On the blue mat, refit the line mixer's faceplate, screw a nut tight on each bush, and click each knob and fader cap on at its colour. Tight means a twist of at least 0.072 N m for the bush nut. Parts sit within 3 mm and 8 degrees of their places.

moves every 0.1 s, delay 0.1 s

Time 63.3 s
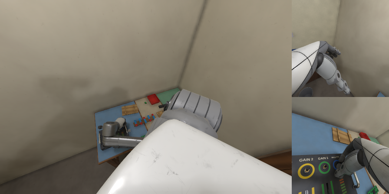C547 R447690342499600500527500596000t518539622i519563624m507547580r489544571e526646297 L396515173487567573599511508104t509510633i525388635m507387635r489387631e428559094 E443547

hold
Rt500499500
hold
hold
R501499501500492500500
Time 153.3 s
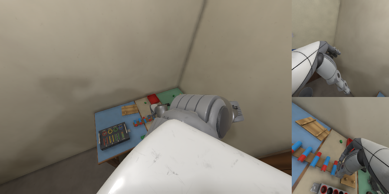C547 R510679365501600500468500595001t518539622i519564624m507548568r489547560e600602321 L396515173486567573599511508104t509510633i525388635m507387635r489387631e428559094 E442547

R450500482500483501500e473515521
R449500482500482501500
R449500482499482501500
R449500482499483500500
R450500482499483500500
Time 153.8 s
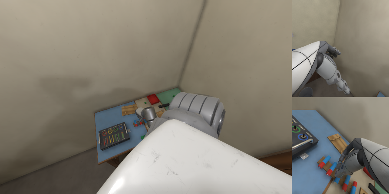C547 R483680355500600501439500579001t518539622i519564624m507548568r489547560e585611332 L396515173486567573599511508104t509510633i525388635m507387635r489387631e428559094 E442547

R450500482499483501500e462512521
R450500481499482501500t500506498i501493497
R450501482499482501500t500506498
R450503482499483501500t500506498
R451506482499484501500t500506498
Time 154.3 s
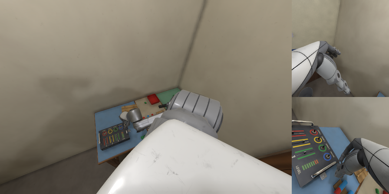C547 R455680344501600501417500555001t518539622i519564623m507548568r489547560e563619342 L396515173486567573599511508104t509510633i525388635m507387635r489387631e428559094 E442547

R452509482499485500500t500506498
R455511483499486500500t499506498
R460511485500487501500t499506498e461504505
R475508491500492501500t499506498e475501504
R488504496499496501500t499506498
